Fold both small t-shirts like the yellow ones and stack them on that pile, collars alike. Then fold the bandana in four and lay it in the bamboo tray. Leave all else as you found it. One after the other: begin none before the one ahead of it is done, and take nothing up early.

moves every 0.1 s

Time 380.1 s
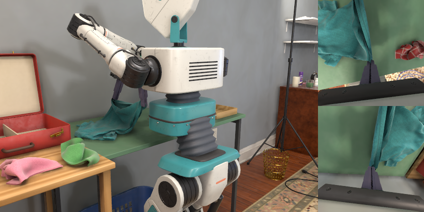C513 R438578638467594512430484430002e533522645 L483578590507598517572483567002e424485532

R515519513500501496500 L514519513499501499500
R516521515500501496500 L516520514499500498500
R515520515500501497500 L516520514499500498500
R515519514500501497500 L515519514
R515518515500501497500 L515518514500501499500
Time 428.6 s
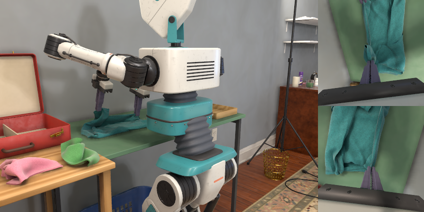C513 R468603644486598516434478572005e550536655 L422585598478594524562533429002e405505515

R503501497502500502500 L512510486
R503502496503500503500 L512513485500499500500
R502503497503500503500 L512515486e499502498
R502503498503500503500 L511516487
R502503498503500502500 L509515489501499500500
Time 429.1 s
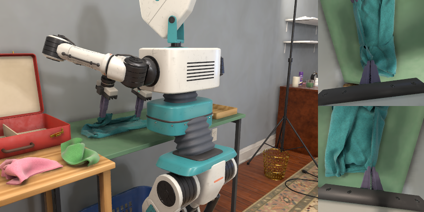C513 R469604642480596522435471570005e552537656 L429592590477594524563533430002e405507514

R502503498502500502500 L506514492
R501503498502500502500 L504515494
R501503499502500502500 L504515496
R501504500502500502500 L503517496500499500500
R501504500502500502500 L501518497
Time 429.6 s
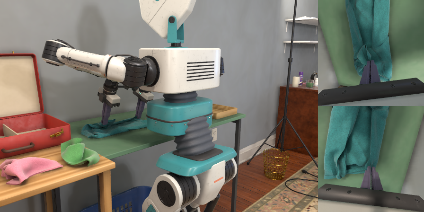C513 R470606642477594526437465569005e554538656 L432600586477594525564534431002e404511514

R500502500502500502500 L501512498
hold
L500500500
hold
hold
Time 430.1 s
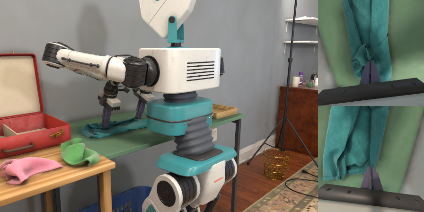C513 R470606642475593528437463568005e554539656 L432603586477594525564534431002e403513515

hold
L503500501
R500500499 L505500503
R501500499500499500500 L506500504
L506500503
R501499500 L506500503
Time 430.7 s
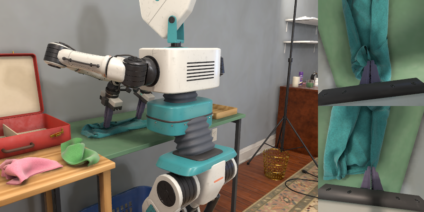C513 R470606641475593527437463568005e555539656 L434603587477594525564534431002e404513518

R500499499500500500508 L506500503500500500514
R501500499 L506501502499500499510
R502501498500500500513 L505501500498500497515e501497502
R503501497499500499500 L504500498498500497500
R504500496499500499504 L504500497497500497506
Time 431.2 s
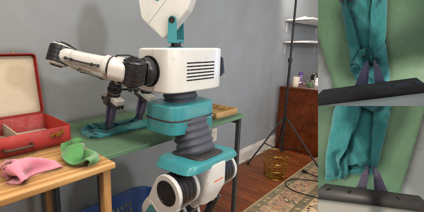C513 R471606641475593527437463568018e555539656 L437604588479595523565531430016e405512520

R504500496499500499500 L504500497497500497500
R504501496498500498500 L504500497498500498500
R504500495498500498500 L505499497498500498500
R504498495498500498500 L505498496497500497500
R504497495497500498500 L505497496497500497500
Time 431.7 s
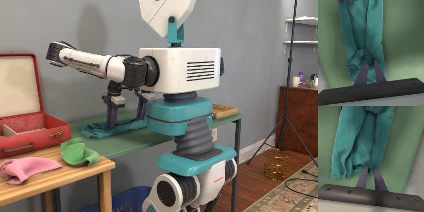C513 R473606638478594524436467569022e555538656 L439603586483597518566525429022e405512520

R504498496497500498503 L504497496497500498503
R504498496498500498500 L504498496497500498500
R504498496498500498500 L505498496497500497500
R503498497
R501499499
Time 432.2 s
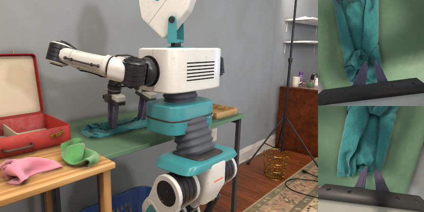C513 R475605636481596520434473570025e555538656 L442602584488598513567517428025e405512520

R500500500
hold
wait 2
R501489498499502499503 L501488498499502500503
R501478496498505499505 L503477496498505500505
R499474494497506500500 L502474495498506499500
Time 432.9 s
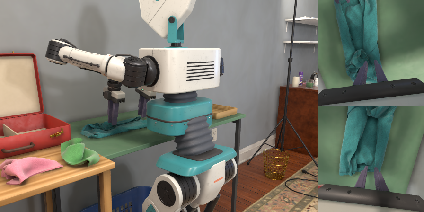C513 R476600635482597519437474573025e554536656 L442597583489599512565516425025e405509519

R497476495497506500500 L501477494497506499500
R495477495497507500500 L500480494497509500500
R493478495496510501500 L500482495498513501500
R489479494495511502500 L499483494499514502500e501490491
R486479494496511503500 L498484494499514502500e501490490
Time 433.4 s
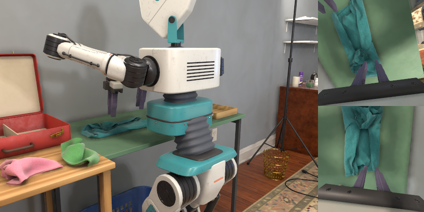C513 R472587632483597515450479584030e550531656 L443586580490599511549514414030e405504514

R483480494496511503500 L497485494498514501500
R480481493496510503500 L496487493498514501500
R477482493496510502500 L495489492499514502500
R477483493496510502500 L495491493499513501500
R485490495497507502500 L497495496499508501500
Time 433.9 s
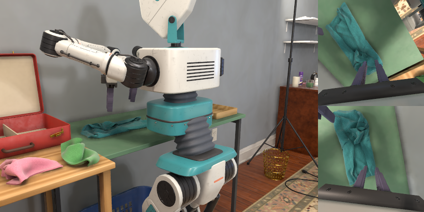C513 R461577628482598511469484594030e540527653 L440579576490599511524513404030e405502507

L499498499
hold
hold
R501498505499503500500 L495502508499505501500
R502496510498507500500 L490503516499511502497
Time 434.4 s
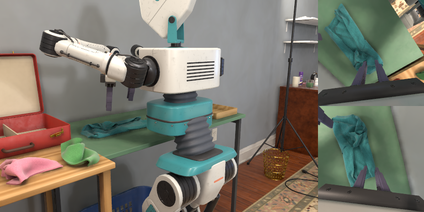C513 R460576629481598510473485595030e539527653 L439579577490599511518512402030e405502508

R502496513498508500500 L488505519500514503500
R502496511498508500500 L488505518501514504500
R503497510498508500500 L489506517500514504500
R503498510498508500500 L490506517500514503500
R502499509498508500500 L491508517500514503500e501502509
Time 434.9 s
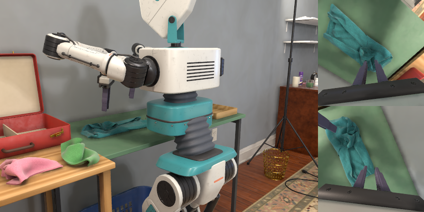C513 R461574635482598509488489599030e542526654 L433582587487598513491512401027e405505514

R502499508498508500500 L491508516500514504500
R502499507498509500500 L491508516500513504497
R502500507498509500500 L490510516500513503500
R501500507498508500500 L490513516500513503500
R501500506498508500500 L491514516500512504497
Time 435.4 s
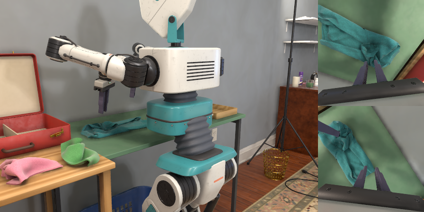C513 R462574639484598507504493600030e543526654 L428587596485598516466510407024e406508519

R501500506498508500500 L492515515499512504500
R501500505498508500500 L493515514499513504500
R501500503498508500500 L495515510500513503500
R501500502498508500500 L498515506500512503500
R500499501498508500500 L500517502500509503500
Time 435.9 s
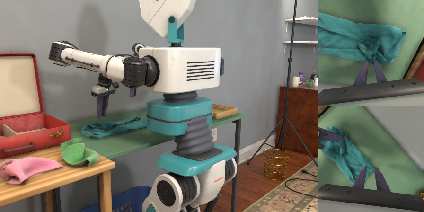C513 R463574641485599506519497598030e543527654 L425596602483597518444505417023e406512524

R500500501498508500500 L503517500500506502500
R500500500499508500500 L505516497500504502500
R500500500499508500500 L506513495500504502500
R500500499499507500500 L507508493500504501500
R500500500499506500500 L508504491500503500497
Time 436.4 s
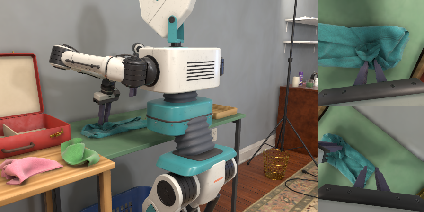C513 R463574641486599505534500594030e543527654 L428603600481596520436503423023e406515524

R500500500499506501500 L510502489500502500500e500496497
R500500500499506501500e503497501 L512501487
R501500500500506500500 L513501486499502501509
R500500500500506500500 L513501485
R499500500499507500500 L515501484499502500500
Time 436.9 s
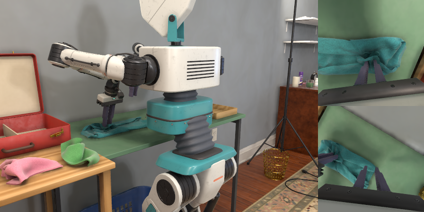C513 R463574641486599506544501590030e543526654 L434604593481596520434502425022e405513523

R500500500498509501500 L515499484499503499500
R500499499499509501500 L514499485
R500500500499508501500 L513499486498502500500
R499500500499507500500 L509496488498502500500
R498500499499506500500 L506492490499502499503
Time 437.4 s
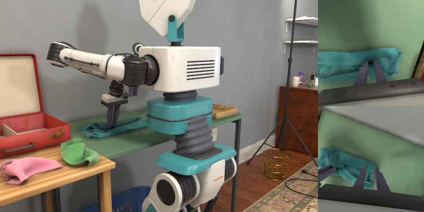C513 R463574641486599506558504582030e543526654 L441603585482597519430501428022e405512521

R495500498499505500500 L503487491499502499500
R494500497499505501500 L501484491499503500504
R493500497499506501500 L499482491498503500500
R493500496499505500500 L497482492498502500505
R493500496500504500500 L496484492
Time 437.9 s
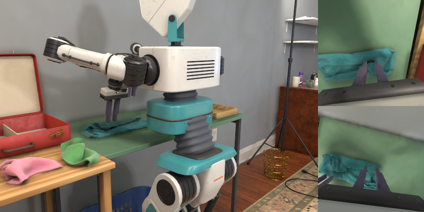C513 R460574640486599505566506575030e540526653 L441594580483597517427500431027e404508515

R492500496500503500500 L495485492
R492500495500503500500 L494486492499500499500
R492500494500503500500 L493486491
R491500493500503501500 L491486490499500499500
R490500493499503501500 L490486489499500499503
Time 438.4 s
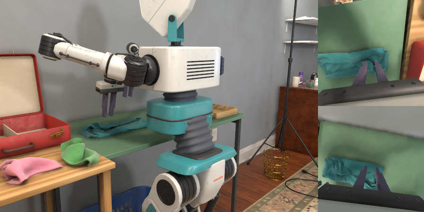C513 R455574637486599506570506571030e535525651 L438586576485597516427500432027e403505506

R489500492499502500500 L490486489
R490500492500502500500 L490487490499500499500
R494500495 L494492494
L498498498
R500500500
